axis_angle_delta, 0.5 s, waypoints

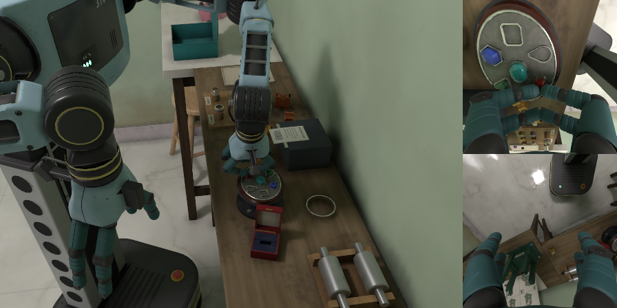R 353 -343 263, 0 0 -100, 0 100 0, 112, tips 19 -66 131, 19 66 131, -19 66 131, -19 -66 131. L 412 57 69, -11 21 -97, -90 -44 0, 1, tips 19 9 109, 19 -9 108, -19 -6 107, -19 6 107. Base. Camera 620 -629 717, -26 72 -64, 95 32 -1

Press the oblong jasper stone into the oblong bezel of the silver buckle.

right position: 0.0 0.1 0.0; rotation: -0.65 -0.76 0.06 0.1
left position: 0.0 0.1 0.4; rotation: 0.92 0.34 0.19 0.5; gripper: 0.0; thumb: 0.0 -0.4 -0.1; index: 0.0 0.5 -0.2; middle: 0.0 0.3 -0.2; ring: 0.0 -0.3 -0.2
base: 0.0 0.0 0.0
